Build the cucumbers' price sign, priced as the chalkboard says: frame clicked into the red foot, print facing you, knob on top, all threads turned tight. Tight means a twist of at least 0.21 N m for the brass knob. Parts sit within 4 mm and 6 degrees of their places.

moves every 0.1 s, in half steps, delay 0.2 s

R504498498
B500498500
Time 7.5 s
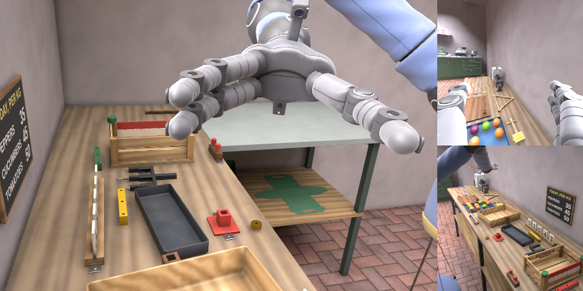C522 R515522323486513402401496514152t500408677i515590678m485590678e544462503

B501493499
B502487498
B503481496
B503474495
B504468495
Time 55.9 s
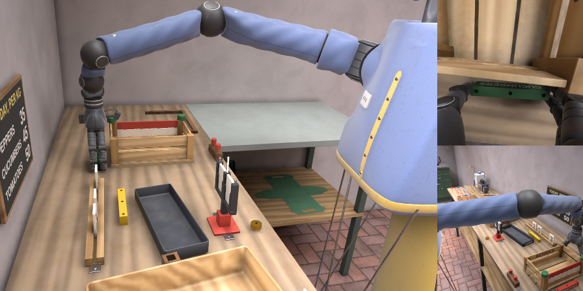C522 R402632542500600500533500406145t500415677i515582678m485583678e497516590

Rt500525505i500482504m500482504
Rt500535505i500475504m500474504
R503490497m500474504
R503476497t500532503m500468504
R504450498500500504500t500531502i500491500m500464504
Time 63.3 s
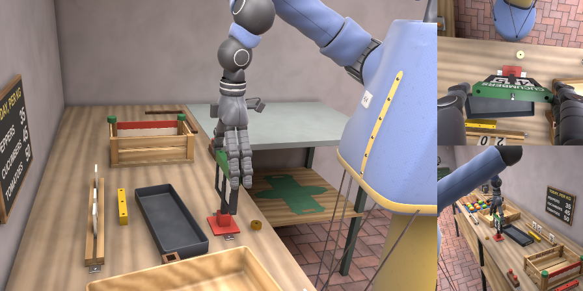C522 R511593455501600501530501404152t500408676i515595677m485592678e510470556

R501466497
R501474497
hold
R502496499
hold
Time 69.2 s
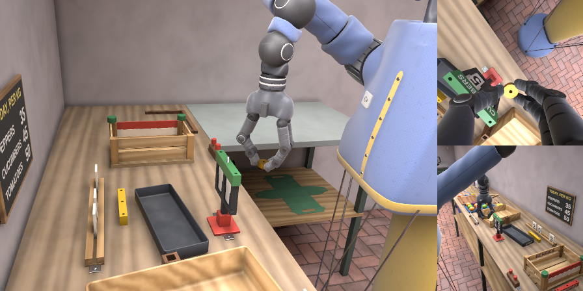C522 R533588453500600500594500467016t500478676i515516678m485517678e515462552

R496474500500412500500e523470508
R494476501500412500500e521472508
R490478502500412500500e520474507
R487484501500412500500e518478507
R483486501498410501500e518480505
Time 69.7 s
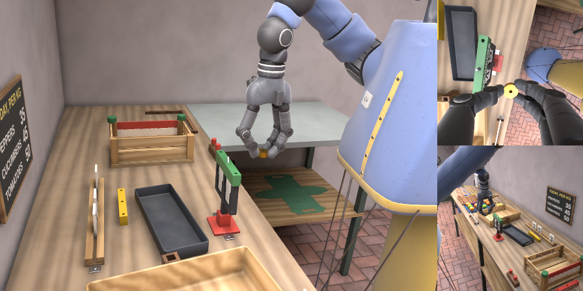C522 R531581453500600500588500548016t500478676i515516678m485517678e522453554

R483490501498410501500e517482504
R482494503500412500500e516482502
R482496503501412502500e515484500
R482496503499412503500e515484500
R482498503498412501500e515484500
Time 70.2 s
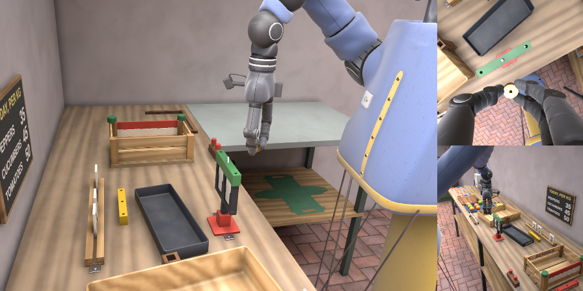C522 R526579454500600500522500598016t500478676i515516678m485517678e527446555

R482498503500410500500e514484498
R479498502500410500500e515484496
R479498502500412500500e517484495
R479498502500412500500e517486493
R477498503499412503500e517486493
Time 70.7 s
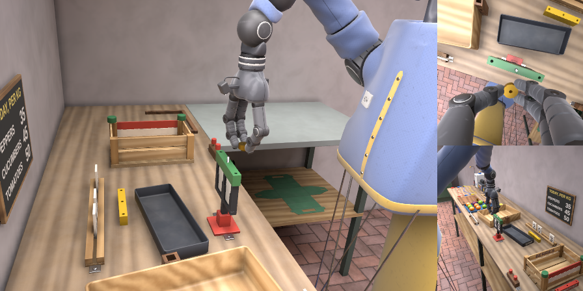C522 R520579455500600500441500581016t500478676i515516678m485517678e532441554

R477500503498414501500e514486492
R476502504500420500500
R480502504501438502500
R490502502500458500500
R498502501500478500500
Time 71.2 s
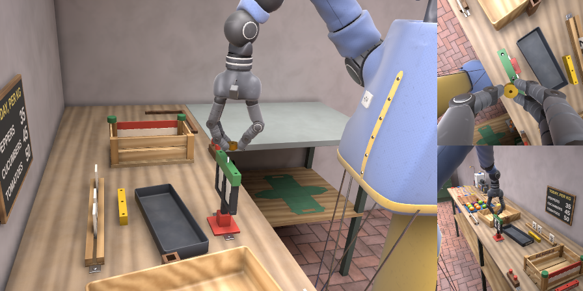C522 R513579457500600500401500515016t500478676i515516678m485517678e537437551

R501500497
hold
hold
R502500490501500502500
R502502484502500504500m500484493
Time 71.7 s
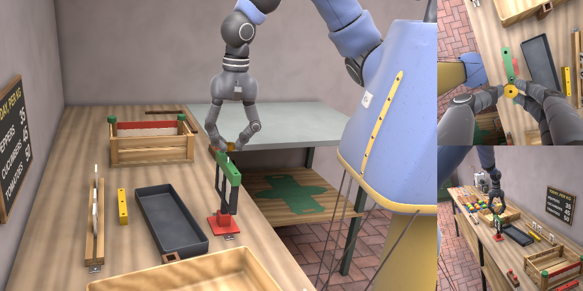C522 R512580457500600500400500501016t500478676i515516678m485517678e538436550

R502504480502500506500
R502504480
R502506488501500502500
R501510497
R502512499
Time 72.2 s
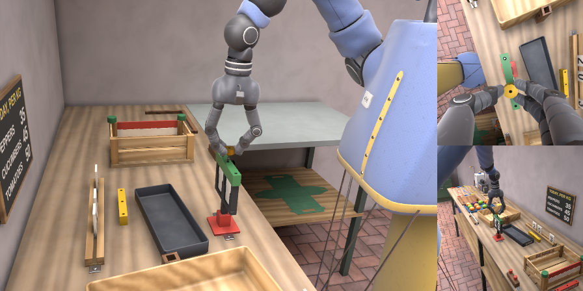C522 R512581453497600501400497501016t500478676i515516677m485517677e538436545

R503512497
R503512497
R504510498
R504506498
hold
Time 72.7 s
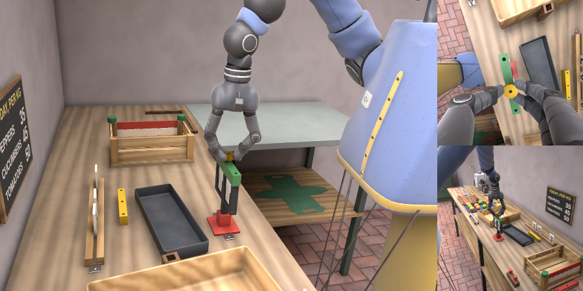C522 R511585453497600501400497501016t500478676i515516677m485517677e536438544

hold
R504502498500510500500
R504502498500524500500e494508496
R504502498500544500500
R503502497502560499500
R503502497502578499500
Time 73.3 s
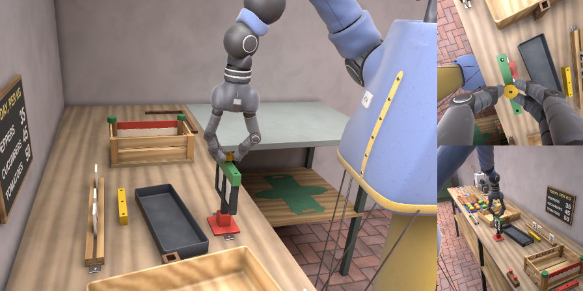C522 R512585453497600501400497509016t500478676i515516677m485517677e535439544

R503502497500594500500e471528508
R502502499500600500500
R502502499502600499500
R504502498502600499500
R504502498501602502500e471534513
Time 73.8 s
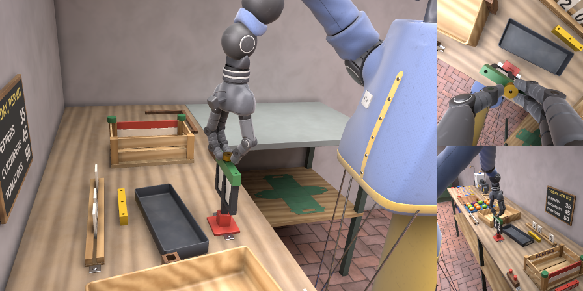C522 R511585453499600502434497575016t500478676i515516677m485517677e529444547

R504502498501602502500
R504500498502600499500
R504502498501600497500e469536518
R504500498500598500500
R504500498500596500500
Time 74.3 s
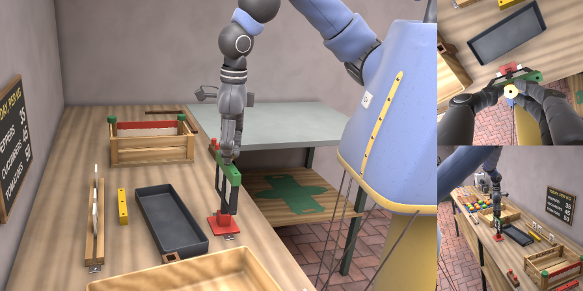C522 R511585453501600502523497597016t500478676i515516677m485517677e521453551

R504500498500596500500e476536519
R504500498502596499500
R506500498502596499500
R504500498500596500500e477534518
R504500498500596500500
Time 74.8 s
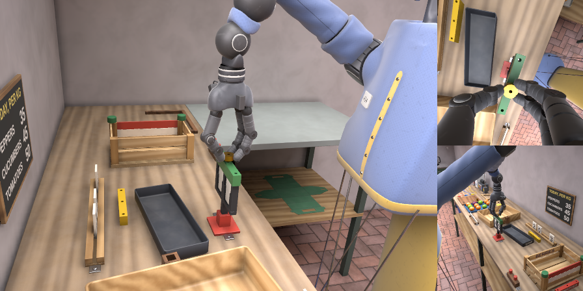C522 R511585453503600500591497541016t500478676i515516677m485517677e515461556

R506500498500596500500e482530514
R506500498500596500500
R506500498500596500500
R506500498500594500500e484528509
R506500498499594498500
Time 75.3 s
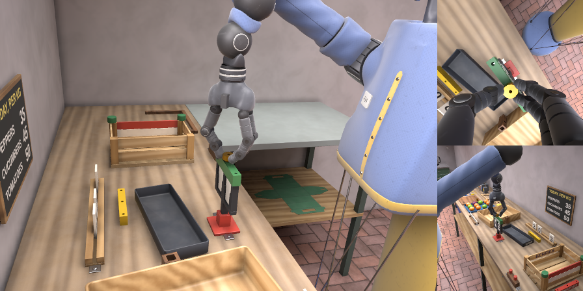C522 R511586454501600497589497454016t500478676i515516677m485516677e510469560

R505500496499596498500e487524506
R505500496500596500500
R505500496500596500500
R505500496500596500500e488522498
R505500496500594500500
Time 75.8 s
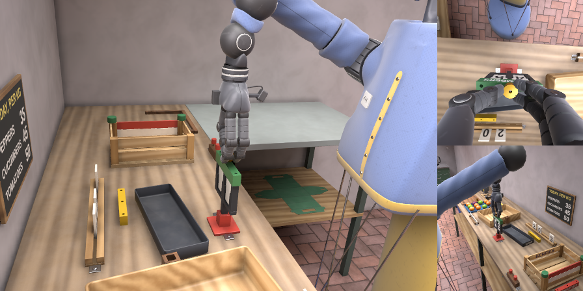C522 R511586454499600496518497402016t500478676i515516677m485516677e507475562

R505500496500594500500e490518498
R503500497500594500500
R505500496500586500500e509484490
R503500497500572500500e529444487
R504500498500544500500e527452491
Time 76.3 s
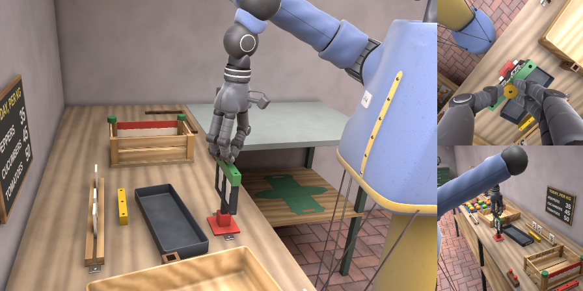C522 R511586453497600498434496425016t500478676i515516677m485516677e505479560

R504500498
hold
hold
Rt500511496i500492497m500490497
R504500498500494500500t500502500i500499500m500498500
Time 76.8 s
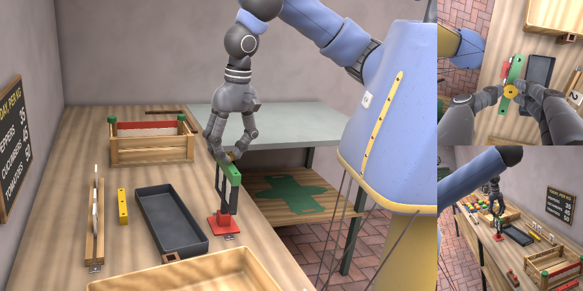C522 R511586453497600499412497452016t500478676i515516677m485516677e509471558

R504500498500486500500t500499500i500501500m500501500
R504500498500476500500t500497500i500502500m500502500
R504500498502458499500t500497500i500503500m500503500
R504498498502442499500t500494500i500508500m500507500e507488501
R504498498500426500500i500510500m500509500
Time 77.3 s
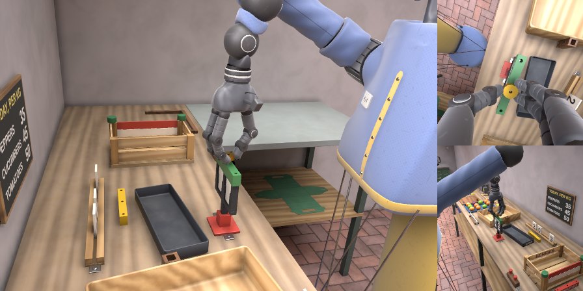C522 R512586453497600499417497444020t500476677i515518678m485519678e509470559

R502496499500412500500t500498500i500507500m500509500e511484504
R500498500502408499500m500504500
R499496498502408499500e512480497
R499496498502408499500m500499500
R501496497502406499500e513478494
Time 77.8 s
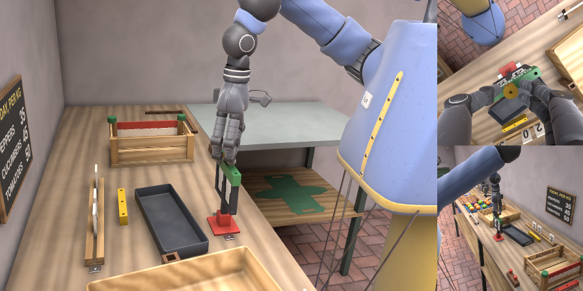C522 R512586454498600498475498403035t500471677i515527678m485529678e512466559

R501498497502404499500
R499496498500404500500e518476490
R501498497500404500500
R501496497501404502500t500499500e519474488
R503498497501404502500
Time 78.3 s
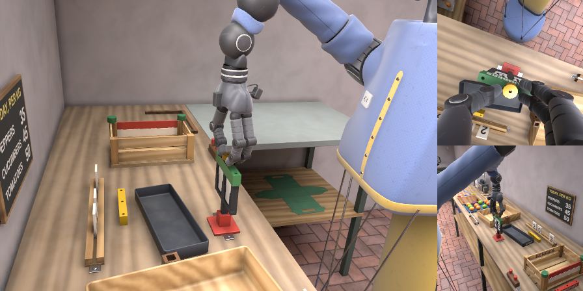C522 R511585453500600499561499420034t500471677i515527678m485528678e517459556

R503498497500402500500e520476487
R503498497500402500500
R501498497500404500500e520476487
R503498497500404500500
R503498497500404500500e520476487
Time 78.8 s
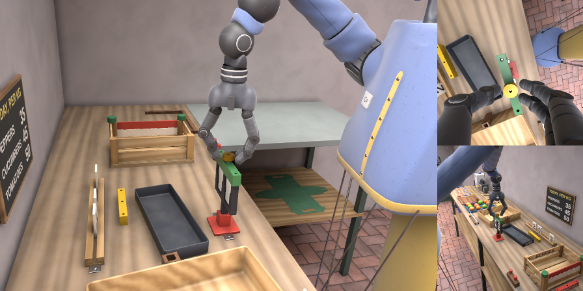C522 R511585453500600500600500501035t500471677i515527678m485528678e523452553

R504498498500404500500
R506498498500404500500e522476486
R503498497498404501500
R503498497498404501500e524478485
R504498498500404500500
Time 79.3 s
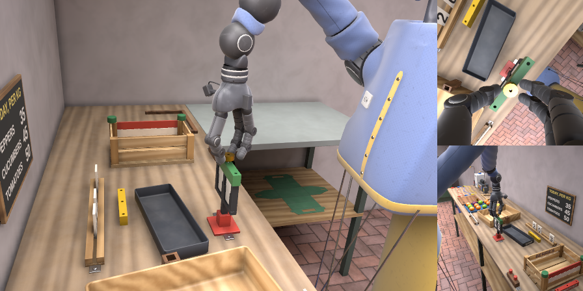C522 R511585453500600500560500580035t500471677i515527678m485528678e529444548

R506496498500404500500
R504496500500404500500e525478483
R504498500500404500500
R502498499500404500500e526478480
R502498499499404498500
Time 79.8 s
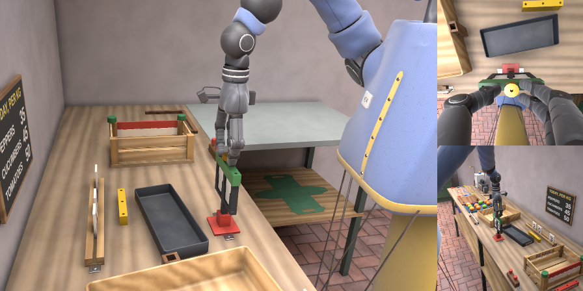C522 R512585453500600500473500596035t500471677i515527678m485528678e537437544

R502498499500410500500e526482480
R502498499500422500500
R504498498500444500500
R502498499500474500500
hold
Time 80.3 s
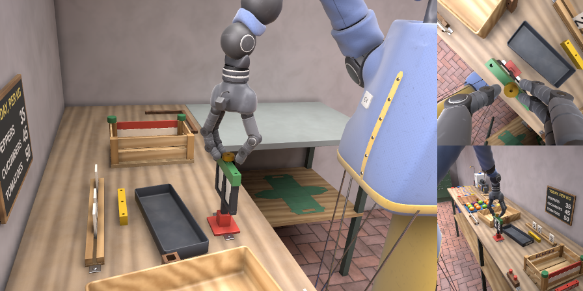C522 R512585453500600500409500542035t500471677i515527678m485528678e545432538

hold
hold
R504498498500504500500t500508500i500493500m500493500
R504498498500510500500t500512500i500488500m500488500
R503498497500518500500t500512500i500488500m500488500
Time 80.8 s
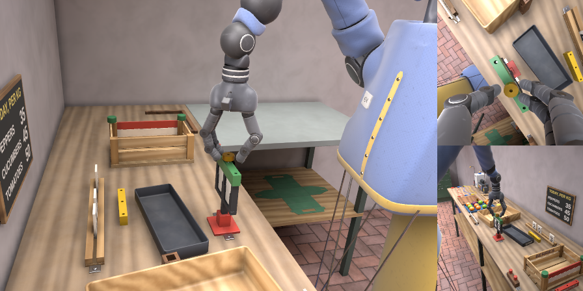C522 R512585453500600500405500532035t500471677i515527678m485528678e546431538

R503498497500526500500t500501499i500499499m500499499e490506502
R503498497500544500500t500506496i500495497m500498498
R503500497500562500500t500512494i500490495m500493496
R501498497500580500500i500490496e473520518
R501498497501594502500t500514494i500488495m500491496
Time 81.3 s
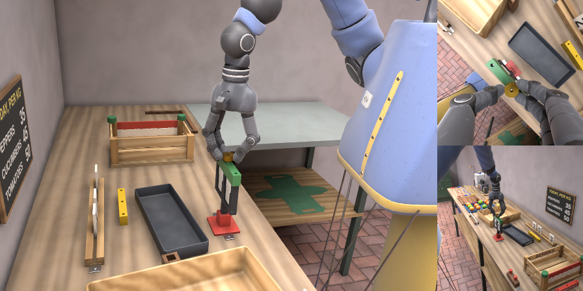C522 R512585453500600500415500553020t500478676i515522678m485520678e543432539

R501496497501600502500t500516493i500487495m500490496
R501496497500600500500e467528521
R502496499500600500500t500517494i500487496m500489497
R502496499502600499500
R502496499502600499500e471528514
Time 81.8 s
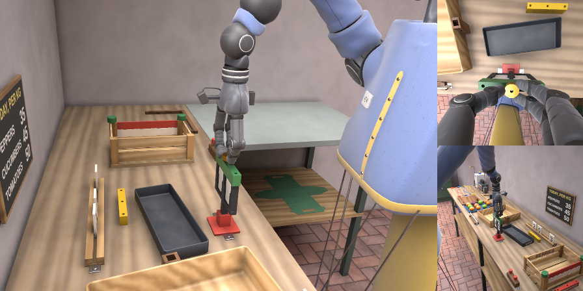C522 R511586453500600499485501599017t500480675i515520677m485519677e535439545

R502498499500600500500
R504498498501600502500e473526514
R504498500502600499500
R504498500502598499500e474528511
R504498500502596499500
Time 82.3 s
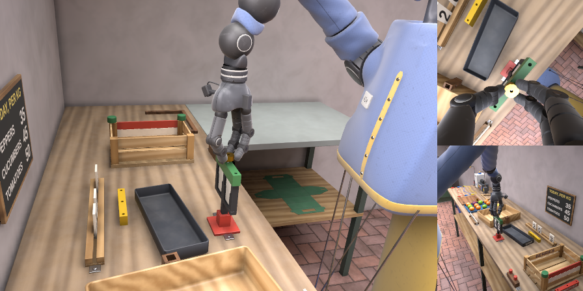C522 R511585453499600499572501569017t500480676i515520677m485518677e528446550

R504498500502594499500e476528510
R504498500500594500500
R506498499500596500500e477528512
R506498499502596499500
R506498498502594499500
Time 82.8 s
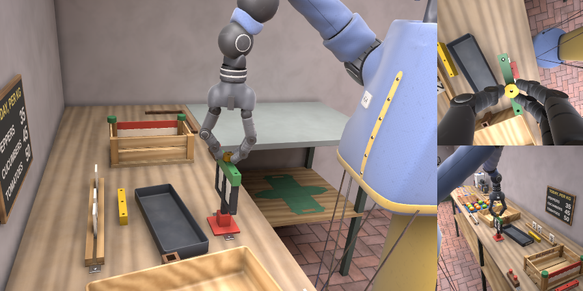C522 R511586453500600499599500485017t500480676i515519677m485518677e521453554

R506498498500594500500e480528509
R506498498500596500500
R506498498500596500500e481528506
R506498498500594500500
R507498497500594500500e483528505
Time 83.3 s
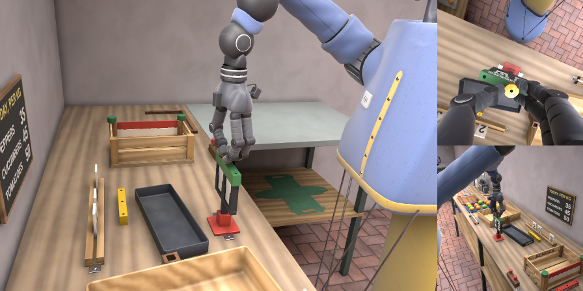C522 R511586454500600499548500412017t500480676i515519677m485518677e516460557

R505498496502596499500e485524504
R505498496502596499500
R505498496500594500500
R505498496500592500500e485526506
R505498496500580500500
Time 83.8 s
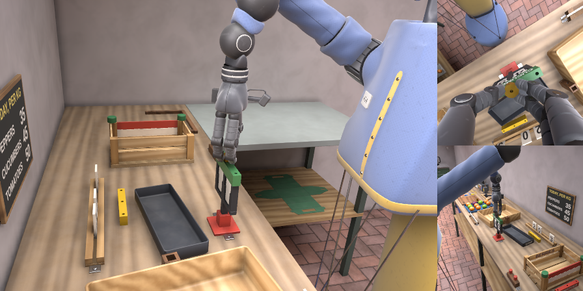C522 R511586454500600500461500408016t500480676i515519677m485518677e512467558

R505498496500564500500
R503498497500536500500
R503498497
Rt500514494i500490497m500492497
Rt500512495i500492497m500493497
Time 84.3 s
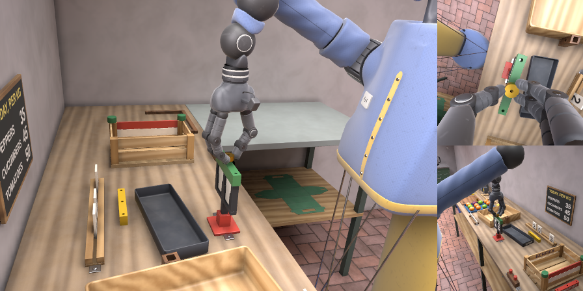C522 R512586454500600500413500451016t500480676i515519677m485518677e509472559

Rt500509496i500493498m500494498
R503498497500496500500t500503499i500498499m500498499
R503498497500494500500t500499500i500501500m500501500
R503498497500486500500t500498500i500502500m500502500
R503498497500476500500t500497500i500503500m500503500e504490498
R502498499500458500500t500496500i500504500m500504500
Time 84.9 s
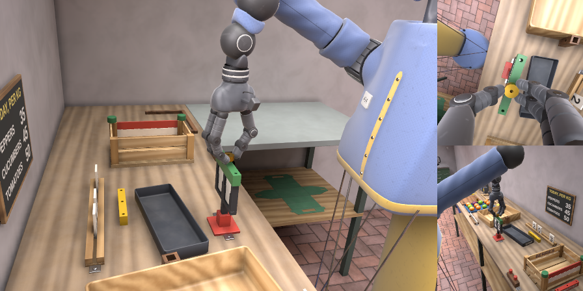C522 R512586454500600500414500448020t500478676i515521678m485520678e509472559

R502498499500440500500t500494500i500505500m500507500
R502498499500422500500e510484498
R499498498500410500500i500503500m500503500
R499496498500406500500e515478496
R501498497500406500500
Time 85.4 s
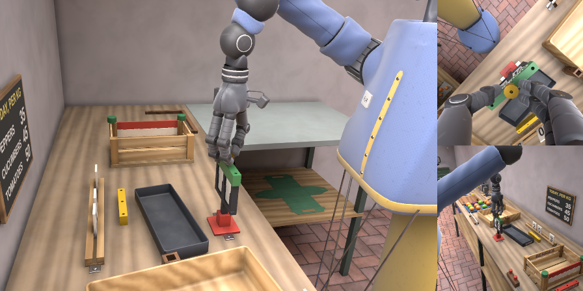C522 R512586454500600500454500411033t500472676i515526678m485527678e511468558

R501498497498404501500e515478496
R501498497498404501500
R499496498500406500500
R501498497500406500500e516476491
R501498497500404500500
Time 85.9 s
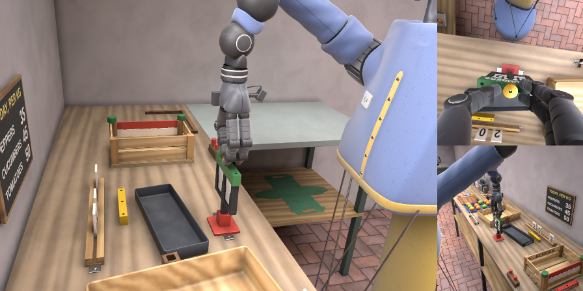C522 R511586454500600500542500409034t500471676i515527678m485527678e515461557

R503496497501404502500
R503498497500406500500e518478490
R503498497500406500500
R501498497498404501500e519476489
R503498497498404501500
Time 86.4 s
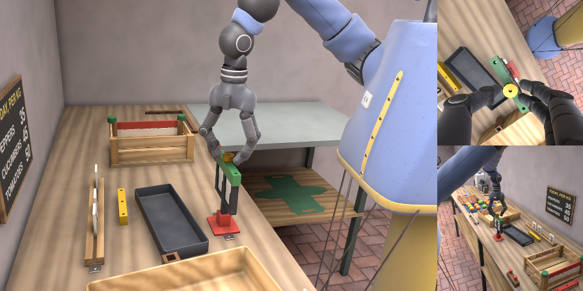C522 R511585453500600500597500477034t500471676i515527678m485527678e520454554

R503498497500406500500e520478487
R505498496500404500500
R503496497500402500500e522476486
R504498498500400500500
R504498498500400500500e524474485
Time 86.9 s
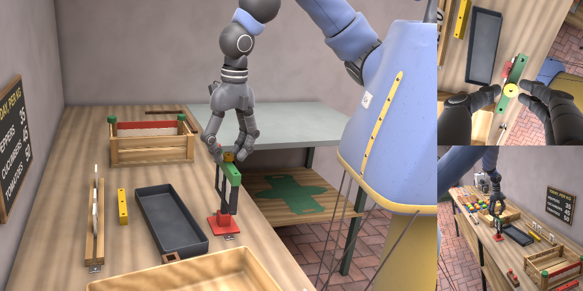C522 R511585453500600500577500563034t500471676i515527678m485527678e526447550

R506498498500400500500
R504498498500400500500e526476484
R504498498500400500500
R504498500498402501500e528476484
R504498500499402498500
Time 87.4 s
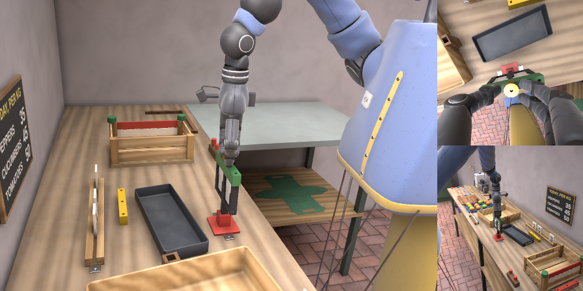C522 R511586453500600500493500600034t500471676i515527678m485527678e534440545

R502496499500400500500
R502498499500404500500e526480480
R504498498500418500500
R504498498500440500500
R502498499500468500500
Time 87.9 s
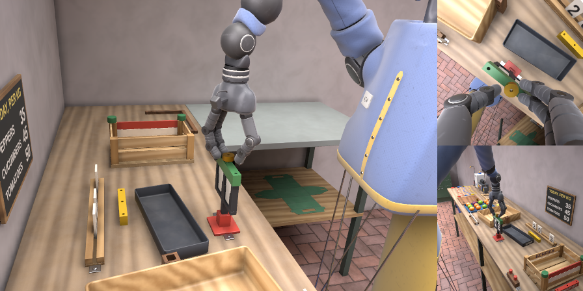C522 R512586453500600500416500555034t500471676i515527678m485527678e542433540

hold
R502498499
hold
R503498497500502500500t500505500i500495500m500495500
R503498497500506500500t500511500i500489500m500489500
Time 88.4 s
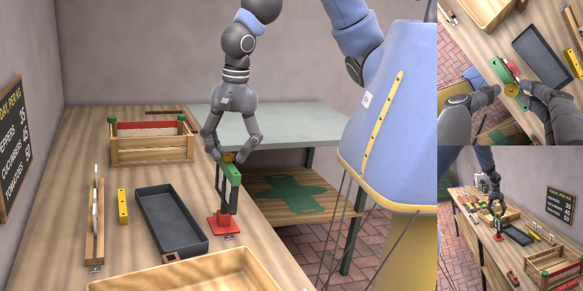C522 R512585453500600500407500536034t500471676i515527678m485527678e545432538

R502498499500510500500t500511500i500489500m500489500
R502498499500518500500t500501500i500499500m500499500
R503498497500530500500t500504497i500497498m500499498e491508504
R503500497500548500500t500512494i500491496m500494496
R503498497500566500500t500514494i500490496m500491497
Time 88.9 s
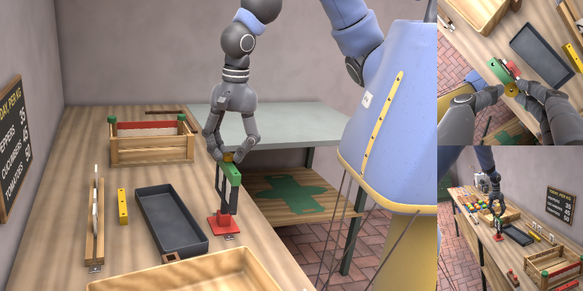C522 R512585453500600500411500546022t500477677i515522679m485521678e544432539

R501498497500582500500t500512496m500493498e472520516
R501498497501594502500t500513495i500489496m500492498
R500496496501598502500t500515494i500488496m500491497
R499498498500598500500e467528519
R499498498500600500500t500517493i500486495m500489496
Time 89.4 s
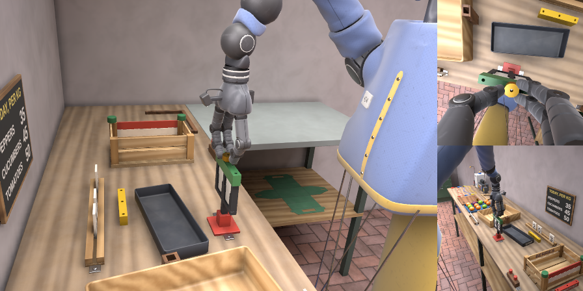C522 R512586453500600500465500594019t500479676i515521677m485519677e538436543

R501496497500600500500
R500496500502598499500e472528516
R500498500502598499500
R502496499503600501500e475526513
R503496501501598502500
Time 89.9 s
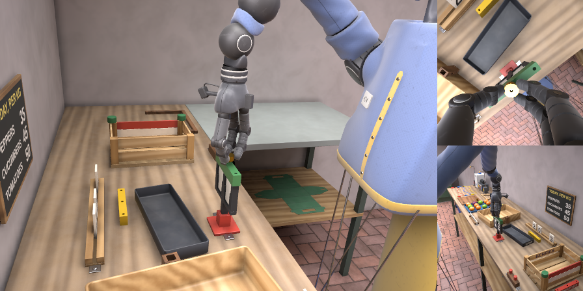C522 R511586453500600500555500584018t500479676i515521677m485518677e530444548

R503498501501598502500e476528515
R503498501502598499500
R504496500502598499500e476528510
R505498502500600500500
R505496502500600500500e479526511
